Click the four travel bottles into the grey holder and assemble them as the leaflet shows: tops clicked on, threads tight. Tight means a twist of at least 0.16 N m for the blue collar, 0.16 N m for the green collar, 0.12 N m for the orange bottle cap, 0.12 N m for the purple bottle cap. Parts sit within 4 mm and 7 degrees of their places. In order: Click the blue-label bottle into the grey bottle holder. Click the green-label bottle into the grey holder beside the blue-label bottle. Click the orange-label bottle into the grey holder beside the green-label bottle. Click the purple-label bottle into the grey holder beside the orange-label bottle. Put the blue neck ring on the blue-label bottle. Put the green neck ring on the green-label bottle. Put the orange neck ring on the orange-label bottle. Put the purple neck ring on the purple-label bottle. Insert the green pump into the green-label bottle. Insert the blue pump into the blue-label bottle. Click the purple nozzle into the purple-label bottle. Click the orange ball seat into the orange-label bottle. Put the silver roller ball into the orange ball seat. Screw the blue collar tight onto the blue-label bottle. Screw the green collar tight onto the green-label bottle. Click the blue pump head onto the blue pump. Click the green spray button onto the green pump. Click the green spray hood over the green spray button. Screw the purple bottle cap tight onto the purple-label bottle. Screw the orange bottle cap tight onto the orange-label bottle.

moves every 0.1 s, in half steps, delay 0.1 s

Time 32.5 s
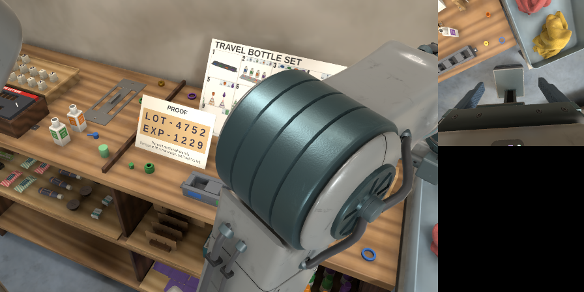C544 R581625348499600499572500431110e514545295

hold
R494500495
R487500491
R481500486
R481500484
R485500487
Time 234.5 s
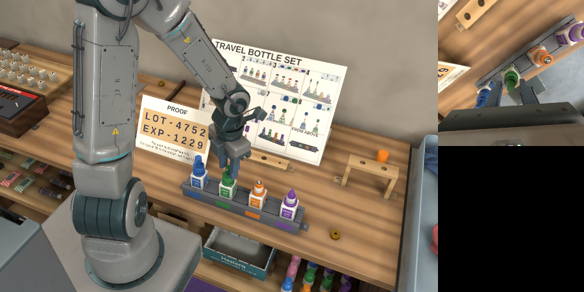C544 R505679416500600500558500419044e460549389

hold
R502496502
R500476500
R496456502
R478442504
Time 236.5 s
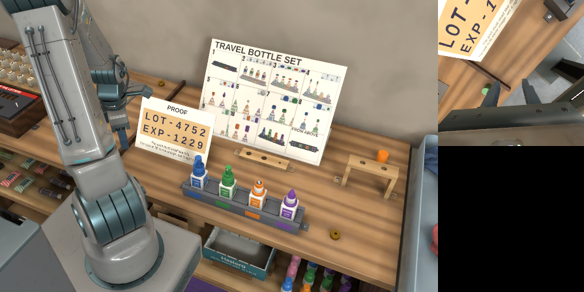C544 R430681447500600499532499405044e431551392

R408550568502508502500
R422562562500506502500
R450566542500504500500
R474558522
R493536507
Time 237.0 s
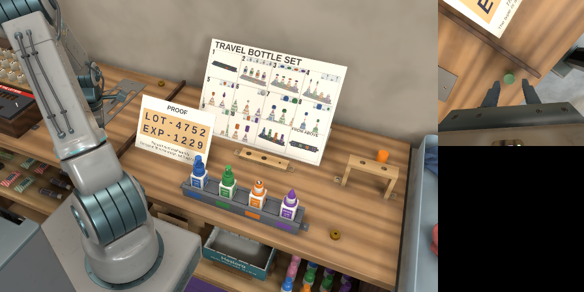C544 R410696461501600499527499404044e414566409

hold
hold
hold
hold
R500520500
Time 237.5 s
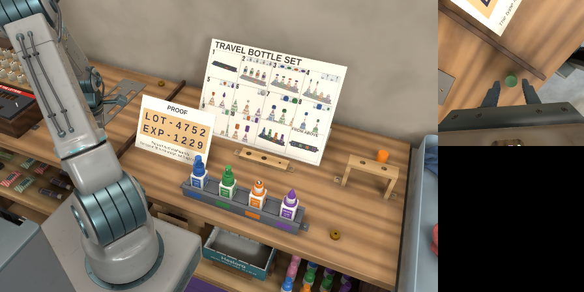C544 R410698461500600500527500404044e414567410

R500538498
R500546500
R500536500
R502520500
R500508500
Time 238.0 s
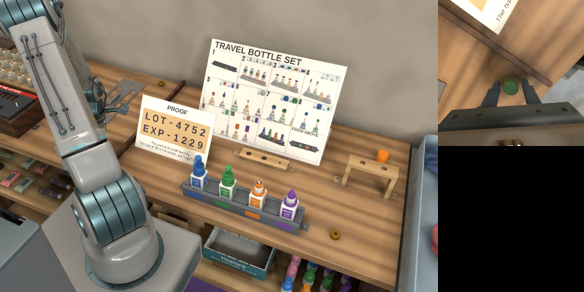C544 R410706461500600500527500404044e413572415

hold
hold
hold
R500500498500500500479
hold
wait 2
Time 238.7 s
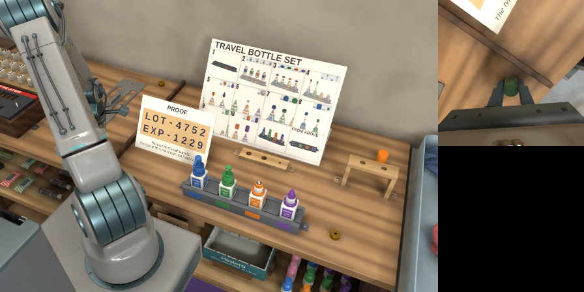C544 R410706461500600500527500404027e413572415

R502488500
R506468499500500500496
R523448490
R552440474
R582440461
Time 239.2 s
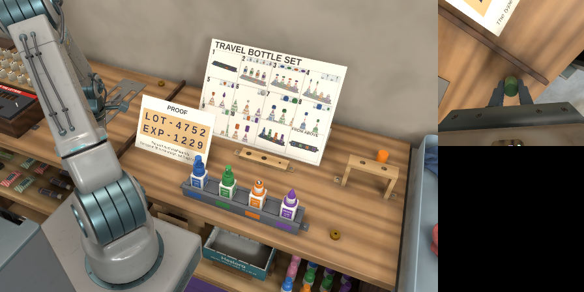C544 R412701461500600500527500404025e415568412

R601442451
R607446447
R611448445
R611448445
R611448445
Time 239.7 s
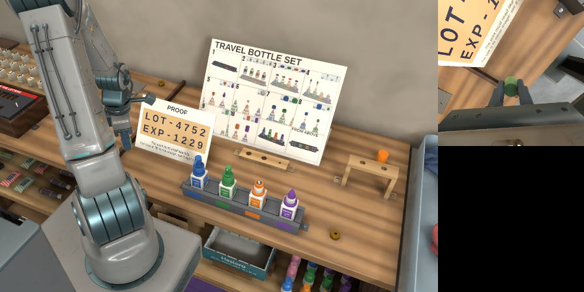C544 R436686449500600500527500404025e431555399

R611448445
R611448445
R611448445
R611448445
R611448447
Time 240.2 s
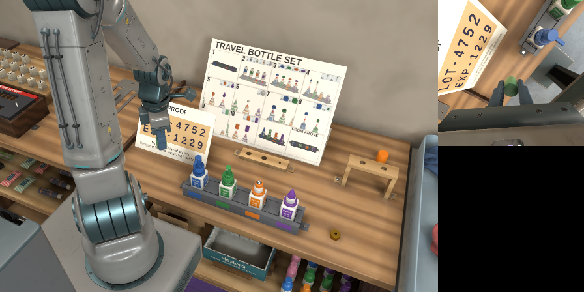C544 R463673436499600500527500404025e446547382

R613448446
R615454446
R615466446
R607488451
R590516460
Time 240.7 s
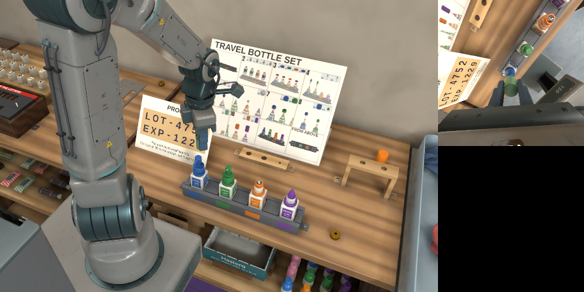C544 R491662422499600500527500404025e454544368

R563540471
R535554485
R515544493500500498500e505512555
R504524498
R500506500500500498500
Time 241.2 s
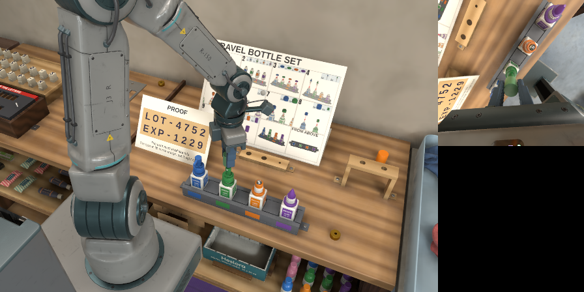C544 R505670416499600500527500404025e457546381

hold
hold
R500524500
R498546500498500500500
R500546500
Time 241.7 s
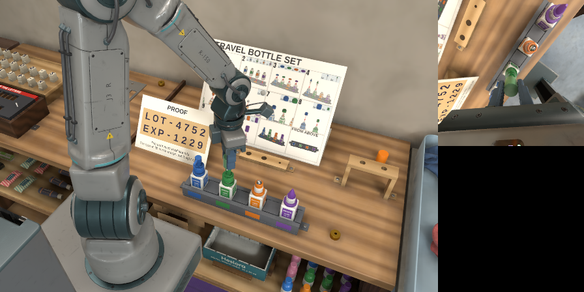C544 R505672416500600500527500404025e457547383

R500524502
R502506500500500500505
R502502502
R500502502500500500500
R496502500
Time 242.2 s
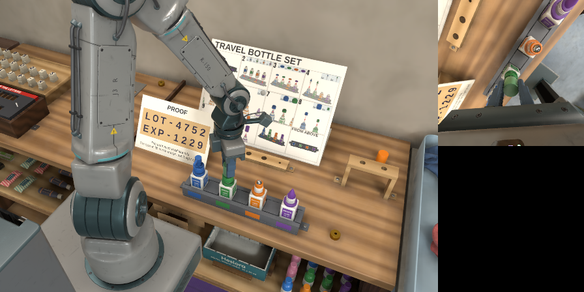C544 R505678416500600498527499404027e459549390

R496504496
R501504494
R502504498
R502504500
hold
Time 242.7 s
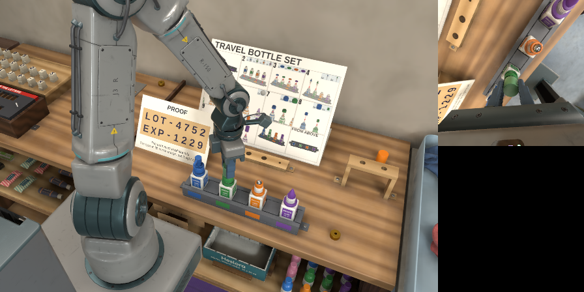C544 R505679416500600499527499404027e459549390

hold
R500508500
R500516500
R500524500
R500530500
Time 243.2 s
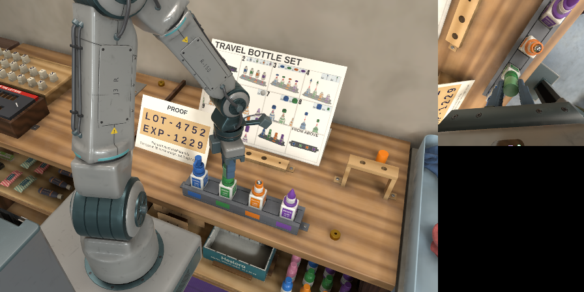C544 R505679416500600499527499404027e459550391

R500530498
hold
hold
R500512498
R500498498
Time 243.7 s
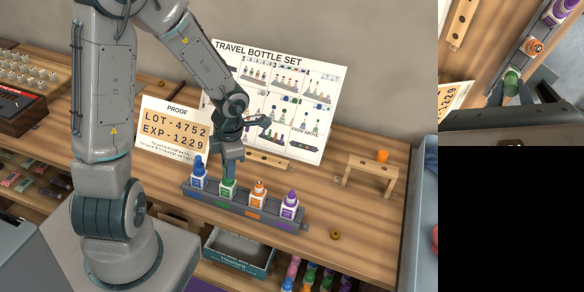C544 R505680416500600500527500404027e460550391

R500494498
hold
hold
R500494498500500500519
hold
hold
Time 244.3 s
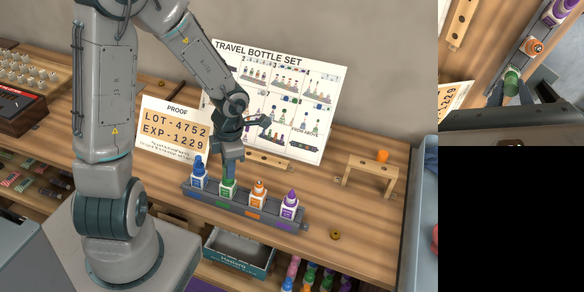C544 R505679416500600499527499404037e459550390

hold
R500496502
R500478500
R500458502
R501448512500494500500
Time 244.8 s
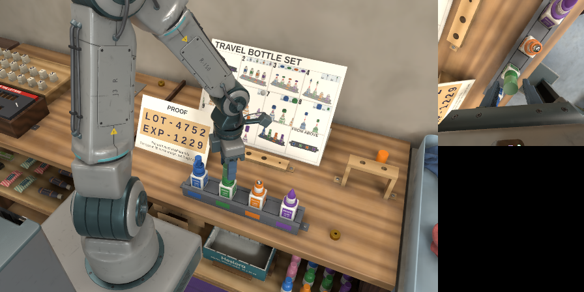C544 R505677416500600499527499404046e458549388

R502450528500484500500
R503462562498466500500
R502476593500450500500
R498486616500436500500
R491490624500430500500
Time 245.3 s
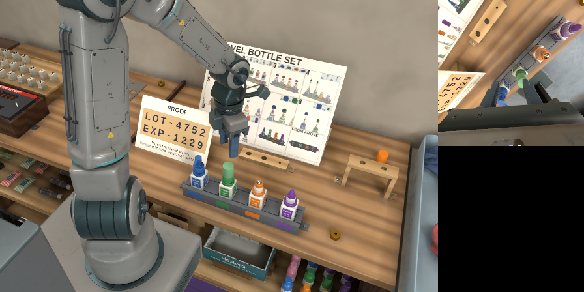C544 R505667427501600499546499411046e456548385

R481490627500426500500
R475492626500426500500
R467492626502424500500
R459492623502424500500e495530558
R450492618502424500500
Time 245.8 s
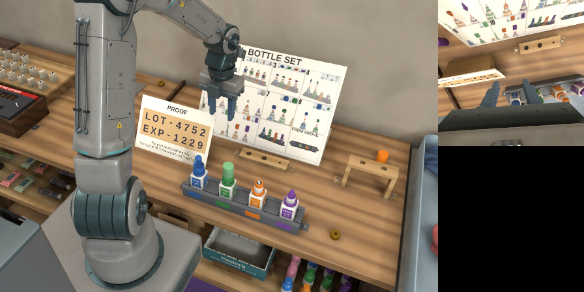C544 R500664458501600499590499456046e457554401

R440496615500422500500
R434504609500424500500
R429512604502426500500
R423524598502428500500
R420536591502430500500
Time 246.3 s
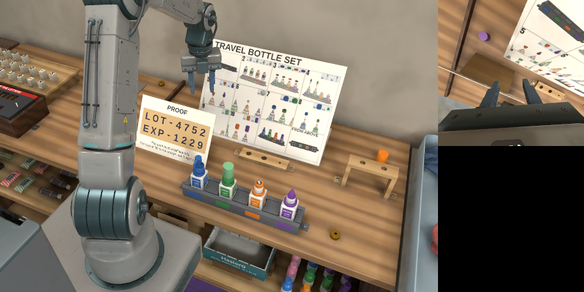C544 R485664486500600499598500521046e455563415

R421558579500438500500
R428576568500446500500
R444596549500460500500
R459606535502472500500e489562553
R476594518502484500500e491550539
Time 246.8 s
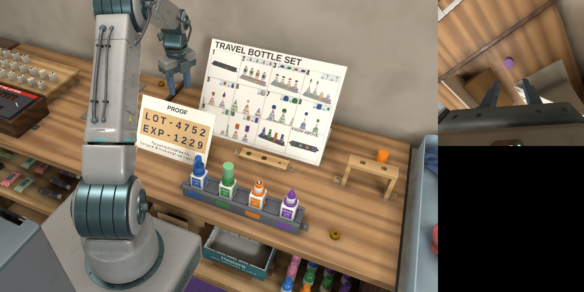C544 R466680505500600499575500566046e453577430

R489568507e496534526
R500534502e501518512
R502512500e502506504
hold
R500500498
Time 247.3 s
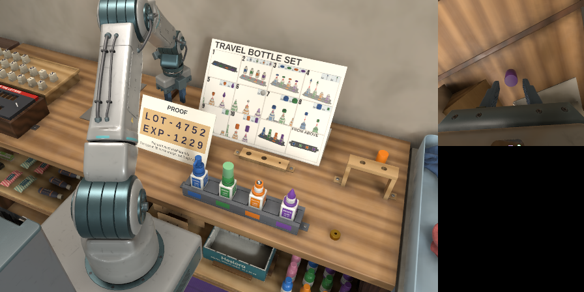C544 R463695507500600500570500571046e451585436

hold
R500514500
R500538502
R500554502
R500554502
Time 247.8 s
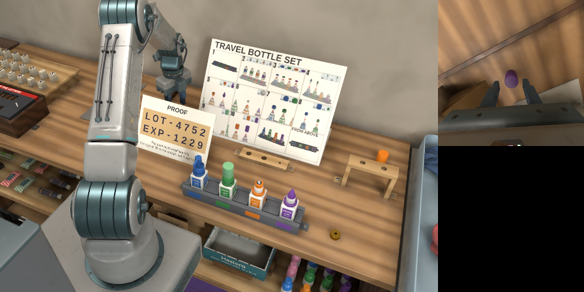C544 R463698507500600500570500571046e452586437

R498536500
R500518500
R500504500
hold
hold
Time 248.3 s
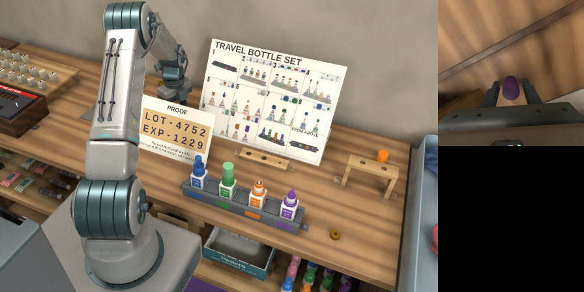C544 R463706507500600500570500571046e452591440

R500500500500500500480
hold
hold
hold
R500486500
R502462498500498500495
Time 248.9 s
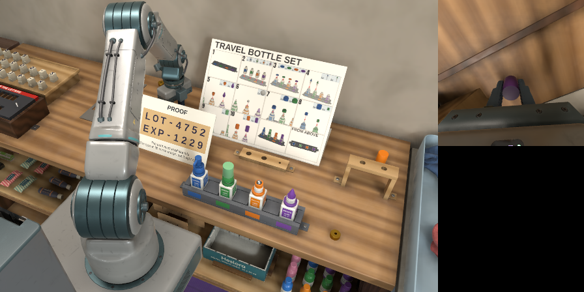C544 R463706507500600500570500571029e452591440

R506428495
R517398487
R532382481500498500500
R547382468500494500500
R564396453498490500500e523436442
